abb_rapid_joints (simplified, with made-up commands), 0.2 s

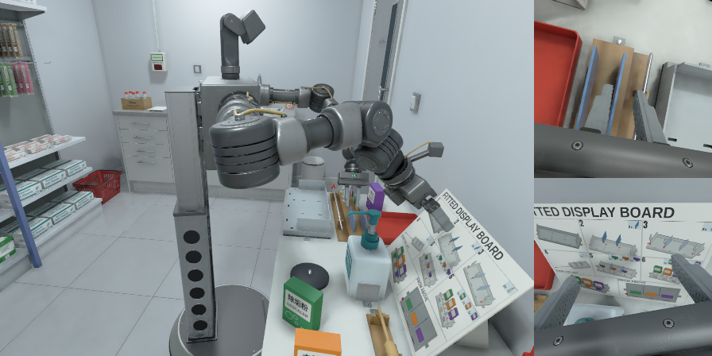R joints 65 97 -57 122 -56 -12 -66, 473 -551 290, 70 0 -72, 0 -100 0, 110. L joints 91 -3 -117 80 -35 15 -105, 496 -122 87, -12 -47 -87, -97 25 0, 26. Torso joints 787. Base. Camera 32 -1086 607, 13 92 -38, 99 -13 1
T_ROB_R: MoveAbsJ [65.4,97.0,-56.6,121.8,-56.0,-11.7,-66.5], v10, fine, tool0;
T_ROB_R: g_MoveTo 110.0;
T_ROB_L: MoveAbsJ [90.9,-2.8,-117.5,79.9,-34.7,14.6,-105.4], v10, fine, tool0;
T_ROB_L: g_MoveTo 25.9;
Set_torso [787.4];
Set_base [0.0,0.0,0.0];

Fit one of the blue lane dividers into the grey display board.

T_ROB_R: MoveAbsJ [65.4,97.0,-56.6,121.8,-56.0,-11.7,-66.6], v10, fine, tool0;
T_ROB_L: MoveAbsJ [89.8,-4.5,-118.2,76.5,-34.4,15.9,-106.7], v80, fine, tool0;
